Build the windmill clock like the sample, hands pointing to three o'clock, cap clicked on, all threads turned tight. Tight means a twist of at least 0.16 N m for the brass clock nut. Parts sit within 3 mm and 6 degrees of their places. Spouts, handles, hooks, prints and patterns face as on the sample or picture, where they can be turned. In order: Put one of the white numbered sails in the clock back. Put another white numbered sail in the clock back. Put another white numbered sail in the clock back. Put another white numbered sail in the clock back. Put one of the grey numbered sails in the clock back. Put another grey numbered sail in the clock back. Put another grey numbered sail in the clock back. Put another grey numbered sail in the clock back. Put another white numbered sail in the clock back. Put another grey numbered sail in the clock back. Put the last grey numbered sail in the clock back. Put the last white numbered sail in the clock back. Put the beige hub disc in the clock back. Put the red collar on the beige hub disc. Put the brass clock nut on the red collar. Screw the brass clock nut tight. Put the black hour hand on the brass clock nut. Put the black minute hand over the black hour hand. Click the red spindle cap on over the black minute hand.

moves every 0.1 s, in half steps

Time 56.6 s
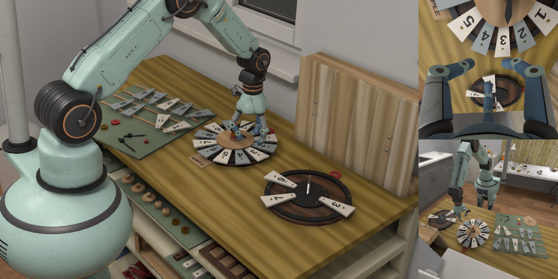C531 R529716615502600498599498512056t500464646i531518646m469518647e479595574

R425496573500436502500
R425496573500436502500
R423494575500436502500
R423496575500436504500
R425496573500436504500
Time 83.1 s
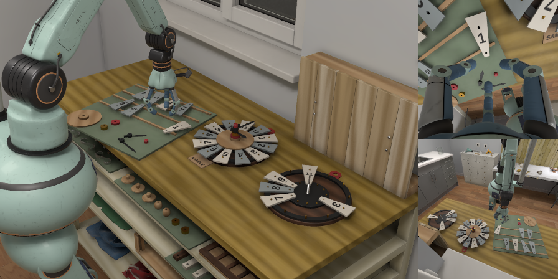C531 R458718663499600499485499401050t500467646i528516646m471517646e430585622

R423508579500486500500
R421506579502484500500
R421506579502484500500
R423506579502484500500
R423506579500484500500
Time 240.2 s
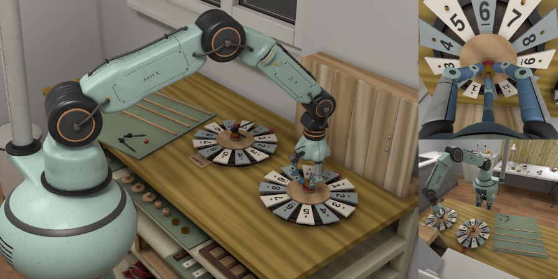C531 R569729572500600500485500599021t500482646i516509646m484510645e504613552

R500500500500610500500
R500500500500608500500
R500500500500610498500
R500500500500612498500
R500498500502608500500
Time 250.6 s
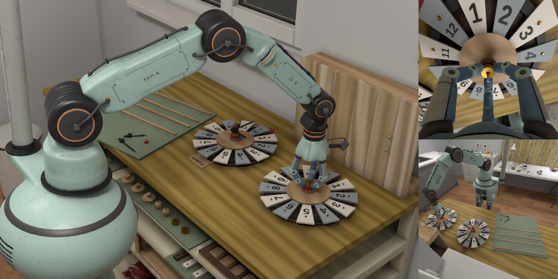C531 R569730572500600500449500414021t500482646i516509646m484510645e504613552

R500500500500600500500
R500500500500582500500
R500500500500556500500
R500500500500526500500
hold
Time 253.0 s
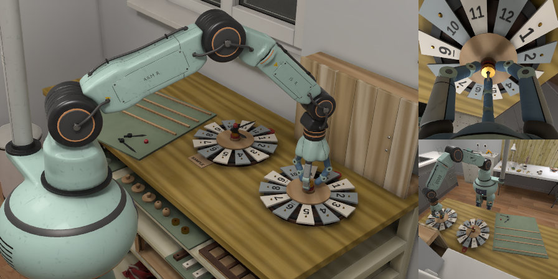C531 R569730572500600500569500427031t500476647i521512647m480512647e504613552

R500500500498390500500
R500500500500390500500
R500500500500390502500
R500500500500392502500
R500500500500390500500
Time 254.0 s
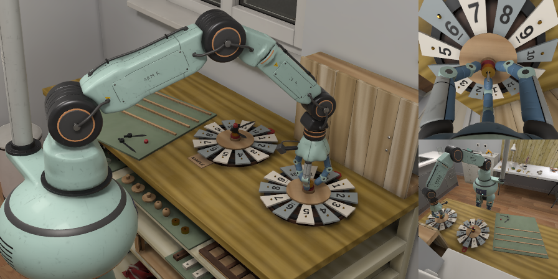C531 R569729572500600500531500595031t500476647i521512647m480512647e504613552

R500500500498390500500
R500500500500392500500
R500500500500392500500
R500500500500390500500
R500500500500390500500
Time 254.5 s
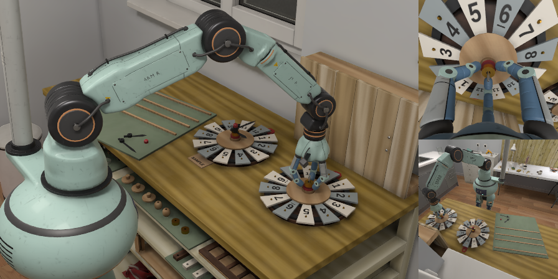C531 R569729572500600500443500582031t500476647i521512647m480512647e504613552

R500500500500390500500
R500500500500392500500
R500500500500408500500
R500500500500428500500
R500500500500458500500
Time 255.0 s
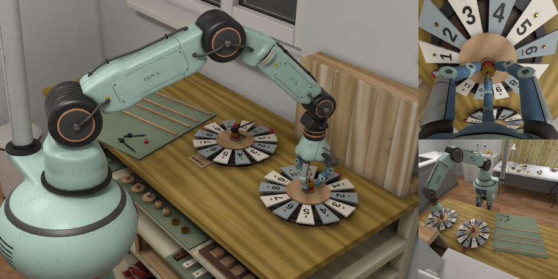C531 R569729572500600500400500496031t500476647i521512647m480512647e504613552

hold
hold
hold
Rt500505500i495497500m504498500
hold
Rt500505500m504498500
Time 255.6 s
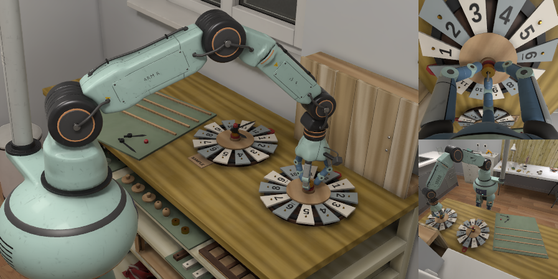C531 R569730572500600500400500490025t500480647i518510647m482510647e504613552

Rt500503499i496498498m503498499
Rt500505497i492496496m507496496
R500502500t500508496i488493494m511494494
R500500500500516500500t500508496i489494494
R500500500500542500500
R500500500500570500500
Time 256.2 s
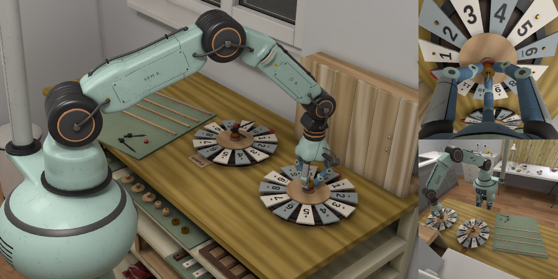C531 R569730572500600500400500505021t500481646i516509646m484510646e504613552

R500500500500594500500i490495495m509493496
R500500500500606500500
R500500500500610500500
R500500500500608500500
R500500500500610500500
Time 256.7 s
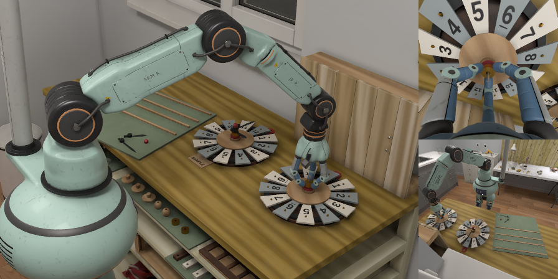C531 R569730572500600500447500585021t500481646i516508646m484510646e504613552

R500500498500610500500
R500500498500610500500
R500500500500608500500
R500500500500610500500i489496495
R500500500500610500500
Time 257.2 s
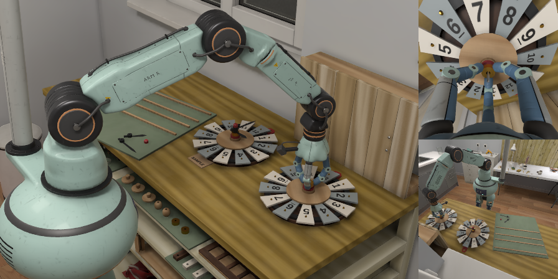C531 R569730572500600500545500589021t500482646i517509646m484510646e504613552

R500500500500610500500
R500500500500610500500m508492495
R500500500500610500500
R500500500500610500500
R500500500502608498500
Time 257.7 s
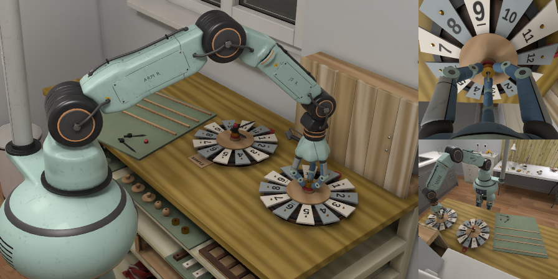C531 R569730572500600499600500507021t500481646i516509646m484509646e504614552

R500500500502610498500
R500500500500610500500
R500500500500610500500
R500500500500608500500
R500500500500608500500
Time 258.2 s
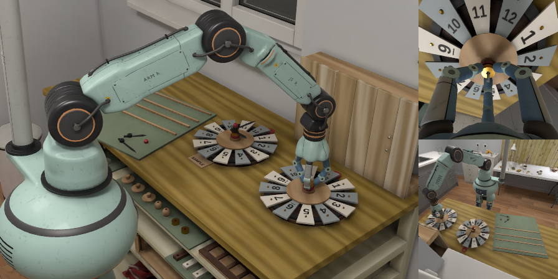C531 R569730572500600499557500418021t500481646i516509646m484509646e504614552

R500500500500610500500
R500500500500610500500
R500500500500610500500
R500500500500608498500
R500500500500608498500
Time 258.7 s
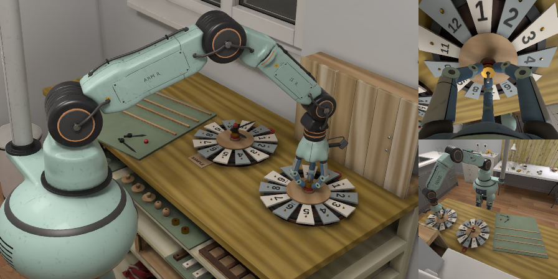C531 R569730572500600499459499409021t500481646i516509646m484509646e504614552

R500500500500600500500
R500500500500584500500
R500500500500558500500
R500500500500526500500
Rt500506498i491498496m507494496
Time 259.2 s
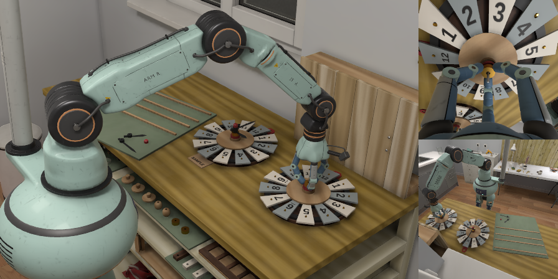C531 R569730572500600500412500452021t500481646i516509646m484509646e504614552

Rt500504499i492499497m506495497
hold
Rt500502499i496499499m503497499
R500500500t500500499i500499500m501500500
Rt500498500i503500500m498501500
R500500500t500497500i503501500m498501500
Rt500498500
hold
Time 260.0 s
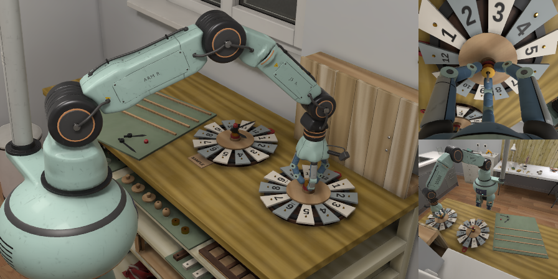C531 R569730572500600500412500452028t500478646i519511646m481510646e504614552

Ri502501500m499501500
Rt500499500m498501500
R500500500500484500500
R500500500500456500500
R500500500500428500500
R500498500500406500500
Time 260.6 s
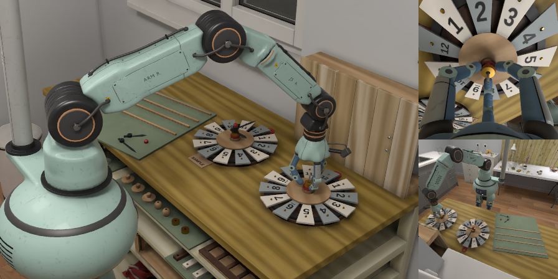C531 R569730572500600499431500428031t500477646i520512646m480511646e504614552

R500498500500396500500
R500500500500392500500
R500502500500390500500
R500500500500390500500
R500500500500392500500
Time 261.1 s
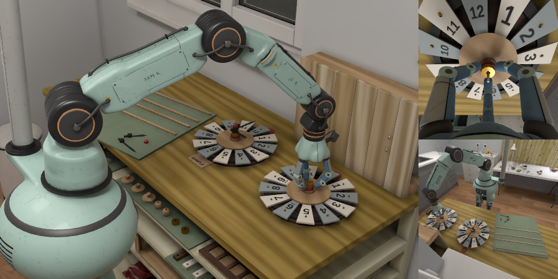C531 R569730572500600500524500403031t500477646i520512646m479512646e504613552

R500500500500392500500
R500500500500390502500
R500500500500392502500
R500500500500390500500
R500500500500390500500
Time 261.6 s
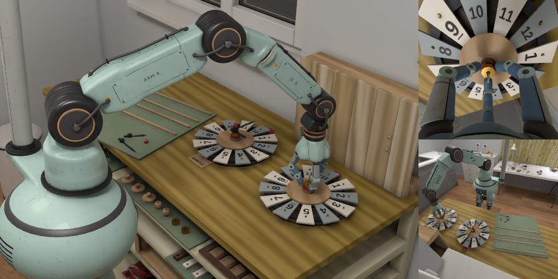C531 R569730572500600500595500470031t500477646i520512646m479512646e504613552

R500500500500390500500
R500500500500392500500
R500500500500392500500
R500500500500390500500
R500500500500390500500
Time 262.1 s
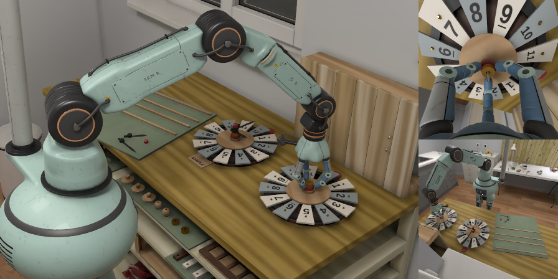C531 R569730572500600500574500567031t500477646i520512646m479512646e504613552

R500500500498390500500
R500500500498390500500
R500500500500392500500
R500500500500392500500
R500500500500390500500
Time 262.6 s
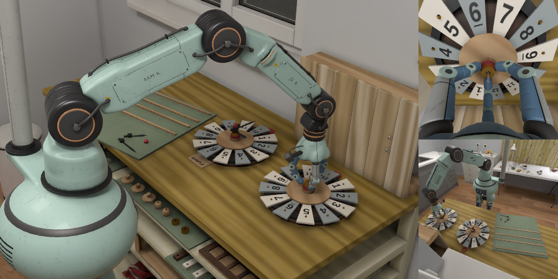C531 R569730572500600500480500598031t500477646i520512646m479512646e504613552

R500500500500390500500
R500500500500392500500
R500500500500390500500
R500500500500392500500
R500500500498400500500
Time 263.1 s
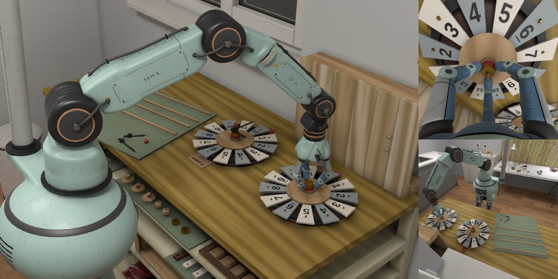C531 R569730572500600500406500534031t500477646i520512646m479512646e504613552

R500500500498416500500
R500500500500442500500
R500500500500474500500
hold
hold
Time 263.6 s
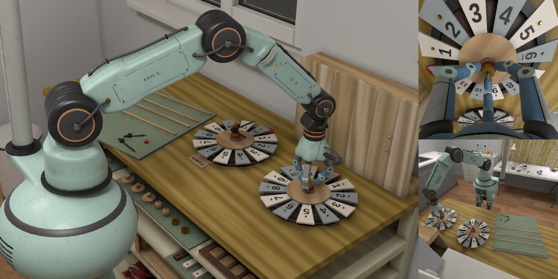C531 R569730572500600499401500490031t500477646i520512646m479512646e504614552

Rt500504500i496498500m504498500
hold
Ri496498500m504498500
Rt500501500i498499499m502499499
R500502500t500504498i495497497m506497497
Rt500506497i492495495m509495495
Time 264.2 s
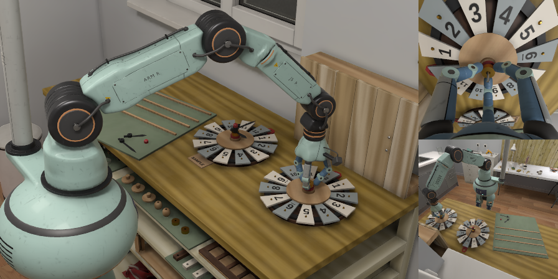C531 R569730572500600499400500490023t500481646i517510646m483510646e504614552

Ri492495496m508495496
Rt500506498
R500498500500506500500
R500500500502530500500
R500500500502558500500i492496497
R500500498500586500500
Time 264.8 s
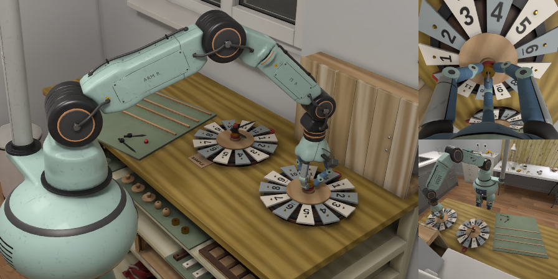C531 R569730572500600500401500513022t500481646i516509646m484510646e504614552

R500502500500604500500
R500502500500612500500
R500502500500614500500
R500502500500612500500
R500502500500612500500
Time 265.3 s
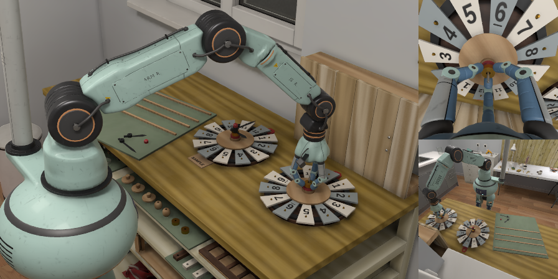C531 R569730572500600500459500591022t500481646i516509646m484510646e504614552

R500502500500614500500
R500502500500614500500
R500502500500612500500
R500502500502612500500
R500502500502614500500
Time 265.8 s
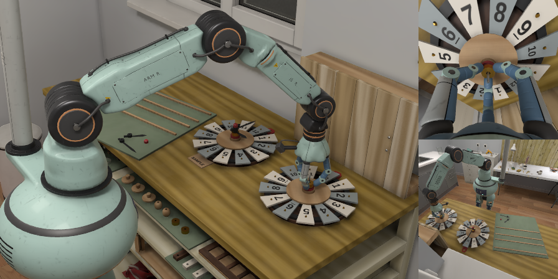C531 R569730572500600500560500580022t500481646i516509646m484510646e504614552

R500502500500614500500
R500502500500612500500
R500502500500612500500
R500502500500612500500
R500502500500612500500
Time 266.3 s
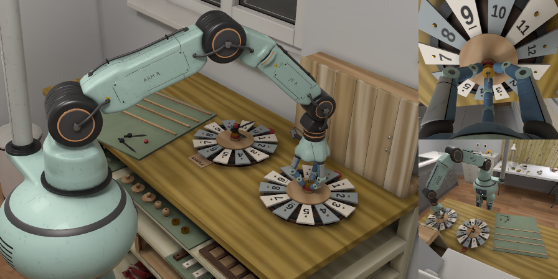C531 R569730572500600499599500486022t500481646i516509646m484510646e504614552

R500502500500614500500
R500502500500614498500
R500502500500614498500
R500502500502612500500
R500502500502612500500i492497497m507494497
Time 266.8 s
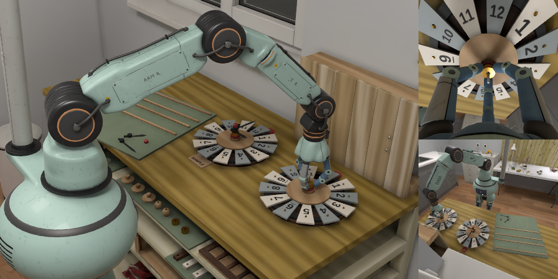C531 R569730572500600500536500407022t500481646i516509646m484510646e504614552

R500502500500614500500
R500502500500614500500
R500502500500610500500
R500502500500596500500
R500502500500574500500
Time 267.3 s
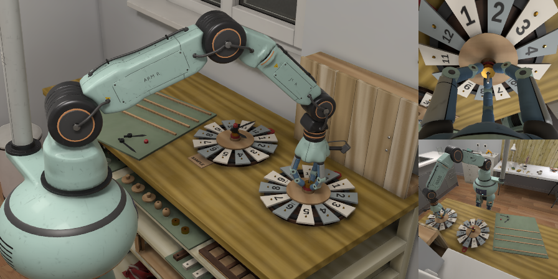C531 R569730572500600500446500416021t500481646i516510646m483509646e504614552

R500502500500542500500
hold
R500502500500502500500
Ri494495497m507496497
Rt500504498i495497498m506497498
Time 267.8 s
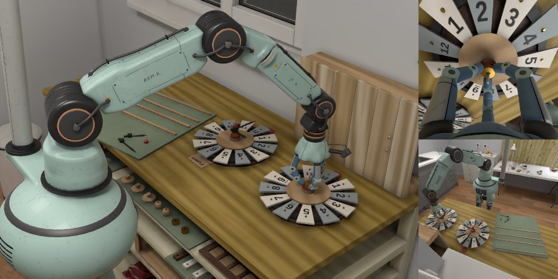C531 R569730572500600500426500433021t500481646i516510646m483509646e504614552

R500500500t500502499i498499499m502499499
R500498500500494500500t500499500i501501500m499500500
R500498500500468500500t500497500i503502500m497501500
R500500500500438500500t500496500i503502500m497502500
R500500500500412500500
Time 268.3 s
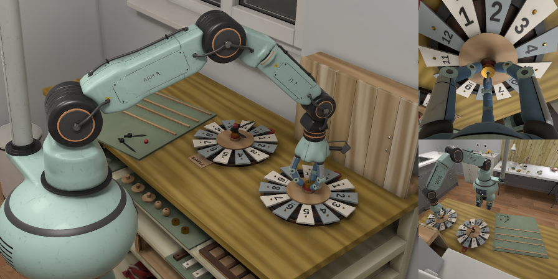C531 R569730572500600500451500413028t500478646i518511646m480510646e504614552

R500500500500398500500i503501500m498502500
R500498500500404500500t500498500
R500500500500422500500m499501500
R500500500500456500500t500499501i501500501
Ri501500501
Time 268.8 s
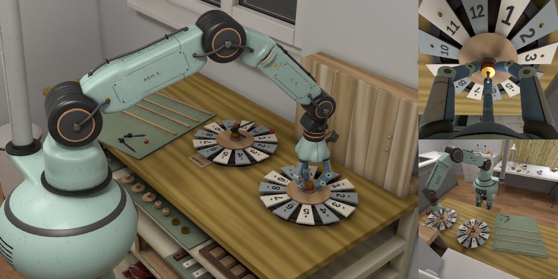C531 R569730572500600500515500401033t500475646i521512646m479512646e504614552

hold
Rm500501500
Rt500506500i495497500m504499501
hold
Rt500506500i495497500m504498500
Rt500505500i495497500m505497500
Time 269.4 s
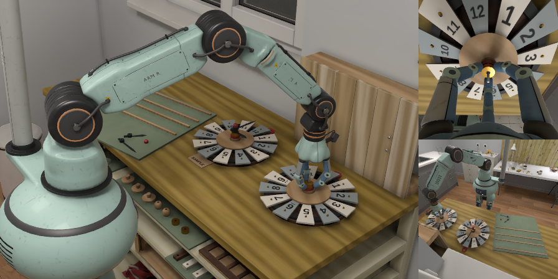C531 R569730572500600500515500401024t500480647i517510647m482511647e504614552

Rt500506498i493496497m507496497
Rt500513494i484491491m515491492
Rt500518490i479488486m521488487
Rt500515492i482490489m517490490
Rt500513494i484491491
Ri483491491m516490491
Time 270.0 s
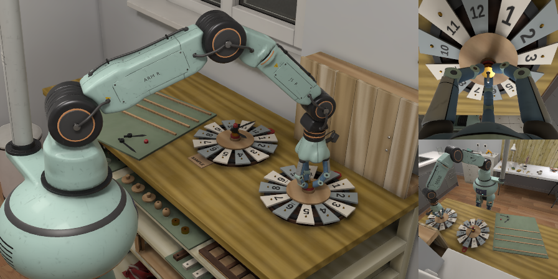C531 R569730572500600500515500401016t500484646i514508645m486509645e504614552

R500500500500502500500t500515492i481490489m517489490
R500502500500512500500t500514493i482491490m515490491
R500504500500524500500i483492490
R500504500500534500500t500512494i485492491m514491492
R500504500500542500500
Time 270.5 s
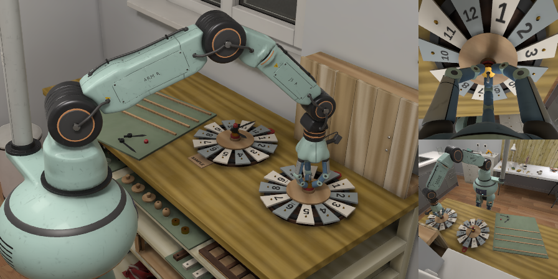C531 R569730572500600500499500400014t500485645i513507645m487508645e504614552

R500506500500546500500t500511495i486492492
R500506500500544500500t500512494i485492491
R500506500500538500500t500511495i486493493m513492493
R500508500500530500500t500513494i484492491m515490491
R500506500500516500500t500511495i486494493m512491493
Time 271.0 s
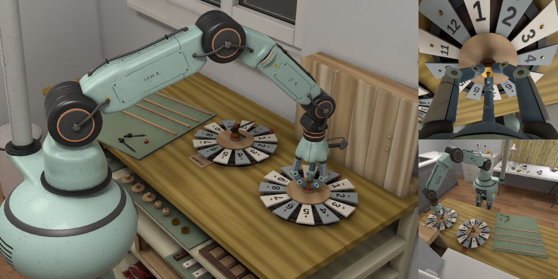C531 R569730572500600500465500406014t500485646i514506645m488509645e504614552

R500506500500506500500t500512494i484493491m514490491
Rt500513493i482492490m515490490
Rt500514493i481491489m516489490
Rm516490490
R502508500m516490490
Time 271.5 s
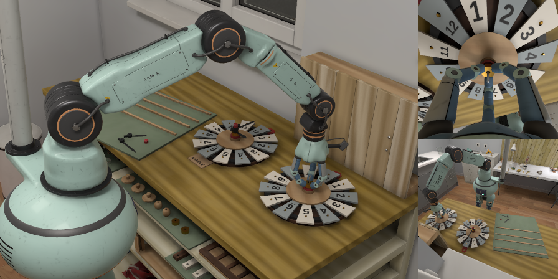C531 R569730572500600499460499408014t500485646i514506645m488508645e504614552

R502506500t500507497i490495496m508495496
R502502500t500499500i500500501m499500500
R502500500t500496500i503502500m496502500
Rt500492500i507505500m492504501
R502502500500494500500t500492500i507505500m492504501
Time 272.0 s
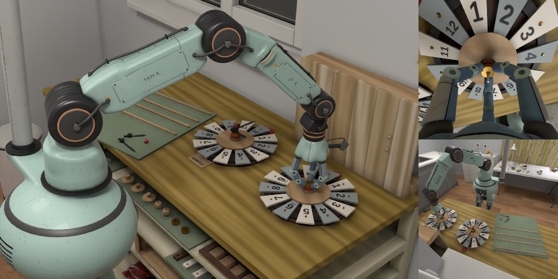C531 R569730572500600499460499408021t500481646i516508646m485510645e504614552

R502500500500486500500
R500498500500480500500
R500498500500476500500m498500501
R500498500500482500500
R500500500500492500500i500501500
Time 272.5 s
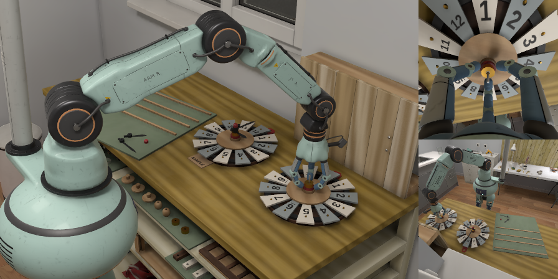C531 R569730572500600499476499403034t500475646i522512646m478513646e504614552

hold
hold
Rt500509501i496498501m505498500
Ri492495501
Rt500504500i496498500m505498500
